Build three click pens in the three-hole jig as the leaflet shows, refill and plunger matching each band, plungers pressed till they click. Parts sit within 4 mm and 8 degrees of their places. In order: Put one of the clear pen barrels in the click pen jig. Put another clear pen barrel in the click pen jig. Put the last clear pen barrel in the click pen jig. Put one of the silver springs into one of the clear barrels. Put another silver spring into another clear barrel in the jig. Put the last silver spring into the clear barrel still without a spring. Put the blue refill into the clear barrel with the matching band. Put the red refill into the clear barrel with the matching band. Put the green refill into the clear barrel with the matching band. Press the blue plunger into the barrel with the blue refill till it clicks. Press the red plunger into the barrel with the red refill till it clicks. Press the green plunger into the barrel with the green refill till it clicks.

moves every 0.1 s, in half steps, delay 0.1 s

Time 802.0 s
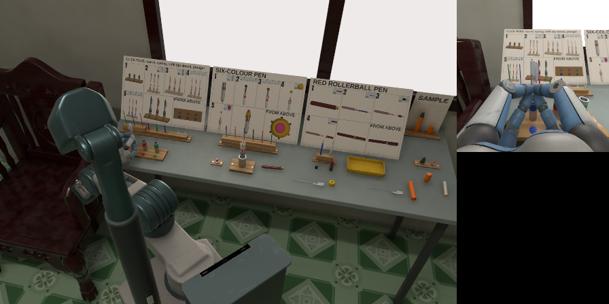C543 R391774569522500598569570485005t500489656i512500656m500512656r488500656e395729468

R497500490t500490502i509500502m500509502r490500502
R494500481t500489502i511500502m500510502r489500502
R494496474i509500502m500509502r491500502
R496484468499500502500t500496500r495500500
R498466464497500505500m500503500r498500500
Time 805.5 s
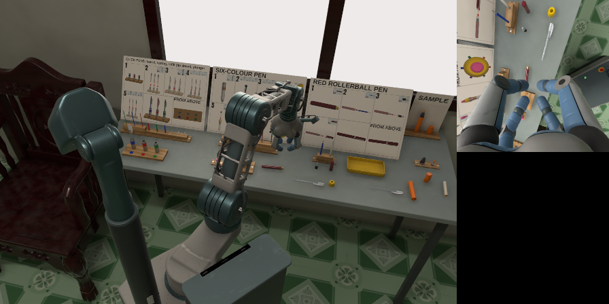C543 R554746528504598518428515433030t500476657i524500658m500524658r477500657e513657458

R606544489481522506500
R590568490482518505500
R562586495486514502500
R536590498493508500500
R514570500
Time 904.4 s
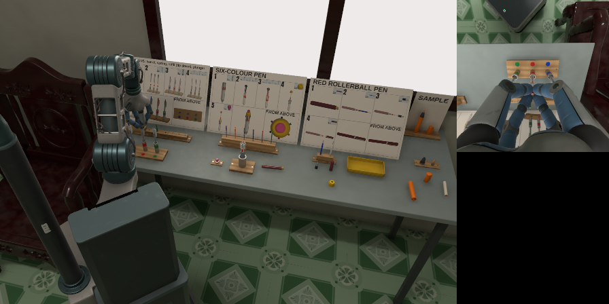C543 R405754569500600500447500585011t500486657i514500657m500515658r485500657e407655505

R517482556i502500500m500501500
R525506579
R528524586
R526538582
R523552575
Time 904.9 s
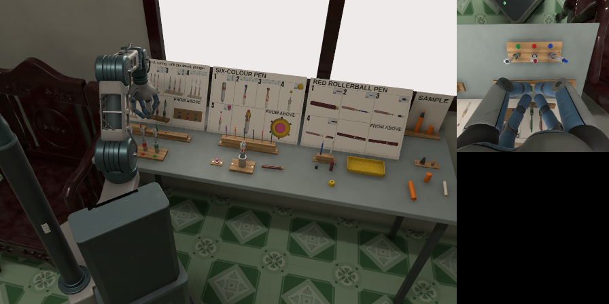C543 R411754586500600500447500585016t500483657i517500657m500517658r483500657e409661517

R519566560
R513578541
R507576522
R503568510
R500550503t500504500i495500500m500495500r504500500
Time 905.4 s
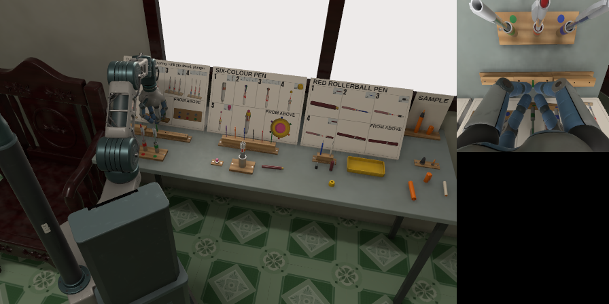C543 R415772598500600500446500584016t500483657i517500657m500517658r483500657e412675532

R500532500
R498516499t500504500i495500500m500495500r504500500
R500506500t500504500i495500500m500494500r504500500
Rt500504500i495500500m500494500r504500500
Rt500504500i494500499m500494499r505500500
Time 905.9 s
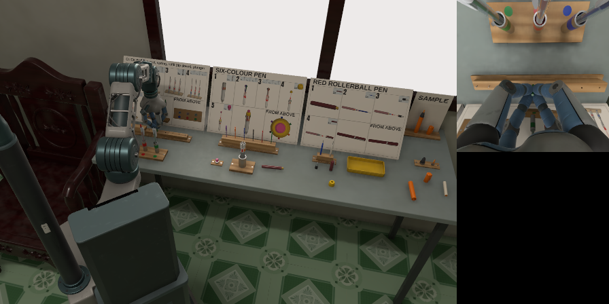C543 R415778598500600500447500584005t500488657i512500658m500512658r487500657e412678535

Rt500505500i493500499m500496499r505500500
Rt500503499i495500498m500494497r504500498
Rt500508495i487500492m500485491r513500492
Rt500513491i479500486m500477485r521500486
Rt500515491i477500485m500475484r523500485
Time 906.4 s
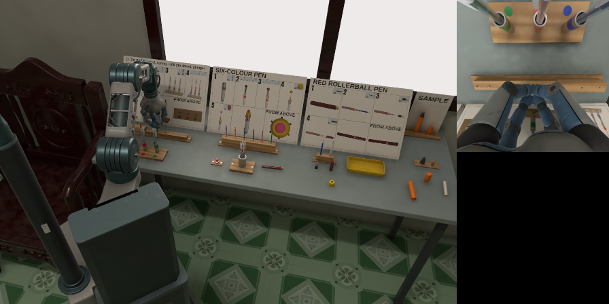C543 R415778598500600501447500585001t500490658i509500658m500509658r489500658e412678535

R500492500t500514491i479500486r522500486
R500480500m500477485
R500458500
R500430500
R501410496
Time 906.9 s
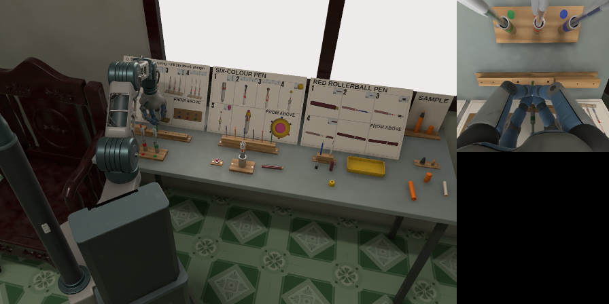C543 R415772598500600501447500585000t500490657i508500657m500509658r490500657e412676533

R501398491
R503398478
R506404457
R508422433
R511446412
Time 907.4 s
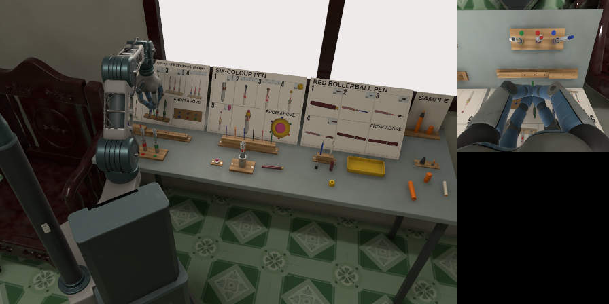C543 R415746591500600501447499585000t500490656i508500657m500509658r490500657e412665522

R515470403
R515488403
R512498420
R508502447
R504502471
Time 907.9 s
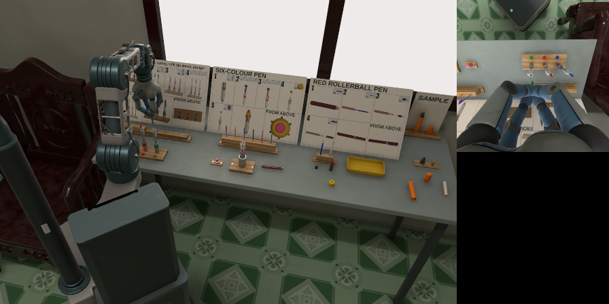C543 R419740568500600502447499585000t500490656i508500657m500509658r490500657e412653500

R501502488
hold
hold
hold
R500502500t500513493m499477486r522500485
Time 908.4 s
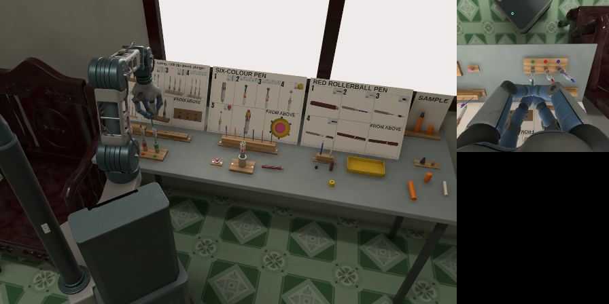C543 R419740566500600501447500585000t500490656i508500657m500509658r490500657e412652497

R502506501i480500487m499477486
R500510503m499477486
R500510503m499477485
R498510503m499478485
R499510502m499478485
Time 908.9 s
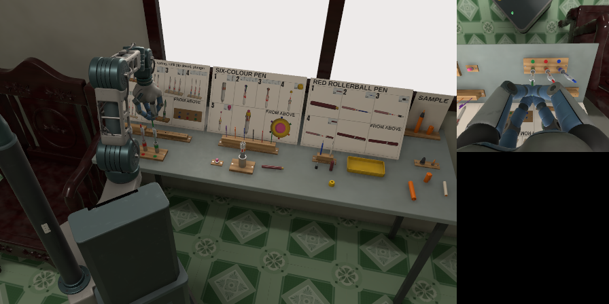C543 R419742566500600500447500585000t500490657i508500657m500508658r490500657e412652498

R499510502m498478486
R500510500m498478486
R500510500m498478486
R500510500m498478486
Rm498478486
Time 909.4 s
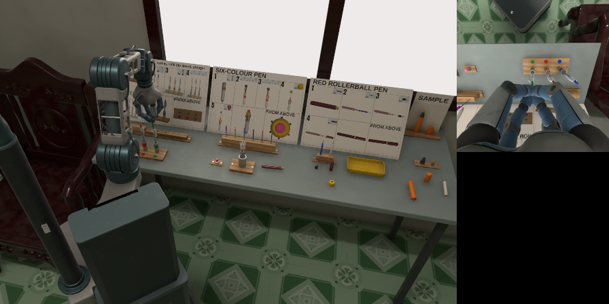C543 R419745567500600500447500585000t500490657i508500657m500508658r490500657e412653500

R500502500t499514492i480499487m498478486
Ri480499487m498478486r523499485
Ri480499487m498478486r523499485
Ri480499487m498478486r523499485
R500504500i480499487m498478486r523499485
R500512500t499514492i480499487m498478486r523499485
R500520500t499514492i480499487m498478486r523499485
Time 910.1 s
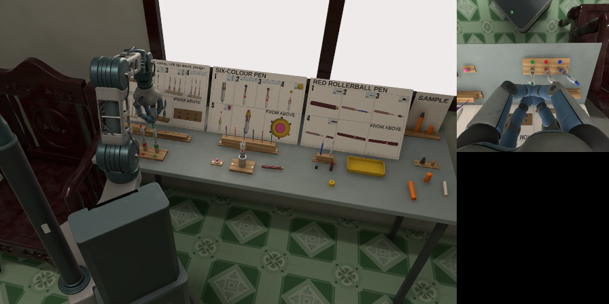C543 R419746567500600501447500585000t500490657i508500657m500508658r490500657e412653500

R500524500t499514492i480499487m498478486r523499485
R500526500t499514492i480499487m498478486r523499485
R501526498t499514492i480499487m498478486r523499485
R500524500t499514492i480499487m498478486r523499485
R500520500t499514492i480499487m498478486r523499485
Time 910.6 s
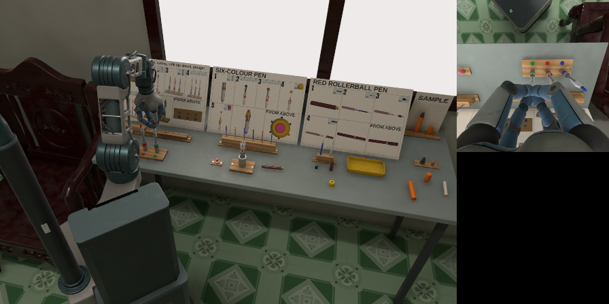C543 R419753567500600500446500584000t500490657i508500657m500508658r490500657e413654503

R500516500t499514492i480499487m498478486r523499485
R500510500t499514492i480499487m498478486r523499485
R500506500t499514492i480499487m498478486r523499485
Rt499514492i480499487m497478486r523499485
Rt499514492i480499487m497478486r523499485
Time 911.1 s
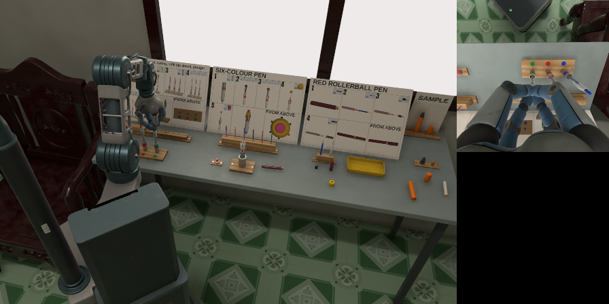C543 R419756567500600501447499584000t500490657i508500657m500508658r490500657e413654504

Rt499514492i480499487m497478486r523499484
Rt499514492i480499487m497478486r523499484
Rt500507496i490499494m499489494r512499493
R500502500t500501500i499500500m500500501r500500501
R500500500t500498500i502500500m500502500r498500500
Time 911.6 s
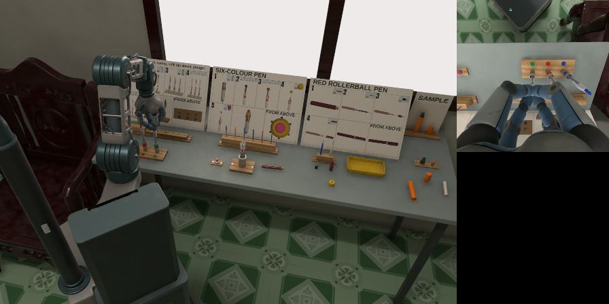C543 R419756567500600501447500584000t500490657i509500657m500509658r490500657e413654504

R500500500t500496500i504500500m500504500r496500500
R500488500t500489499i512500499m500512498r490500499
R500468500t500482499i520500499m500521498r481500499
R493442493t500486500i516500500m500516499r486500500
R483420483t500493501i509500500m500509500
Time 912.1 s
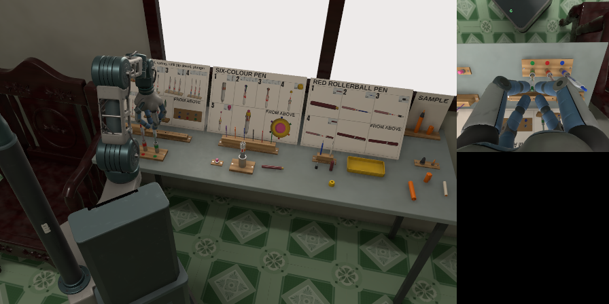C543 R419753567500600500447500585021t500479656i519500657m500519657r480500657e412654503

R472416473
R465424466
R467442467
R476462475
R485480487
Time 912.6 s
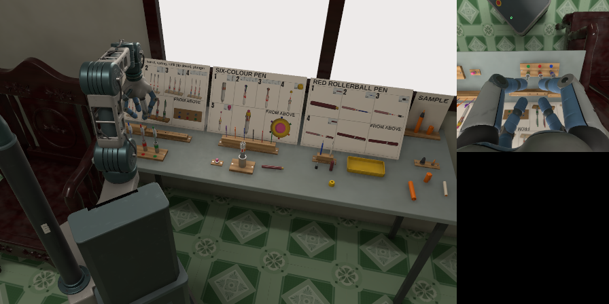C543 R411732559500600501447499585038t500472657i528500657m500528657r472500657e409651489

hold
hold
hold
hold
hold
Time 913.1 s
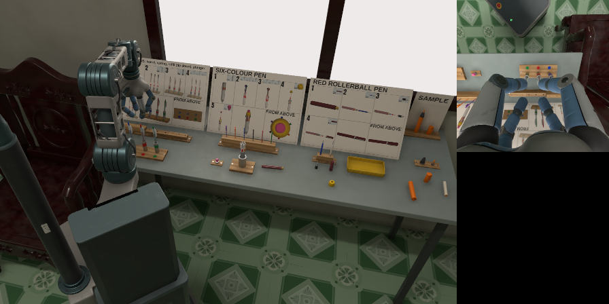C543 R410730558500600501447500585038t500472657i528500657m500528657r472500657e408650487

hold
hold
hold
hold
hold
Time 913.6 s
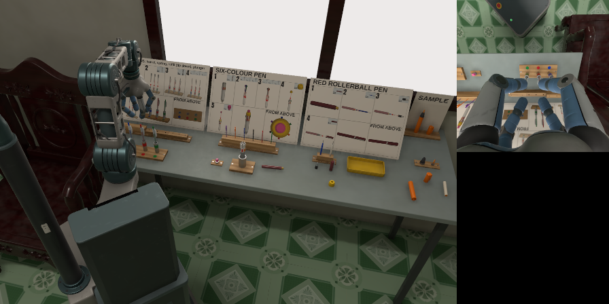C543 R410730558500600500447500585038t500472657i528500657m500528657r472500657e408650487

done
